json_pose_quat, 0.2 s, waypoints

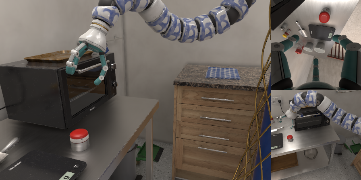R 935 -106 259, 51 14 -85, -28 96 -1, 102, tips 0 -59 147, 51 30 147, -51 30 147. Camera 1031 564 410, -38 -87 -31, -91 40 -3
{"arm": {"position": [0.935, -0.106, 0.259], "rotation": [0.272, -0.136, 0.952, 0.033], "gripper": 0.102, "thumb": [0.000, -0.059, 0.147], "index": [0.051, 0.030, 0.147], "middle": [-0.051, 0.030, 0.147]}}

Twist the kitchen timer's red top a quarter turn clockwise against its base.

{"arm": {"position": [0.935, -0.107, 0.235], "gripper": 0.101}}
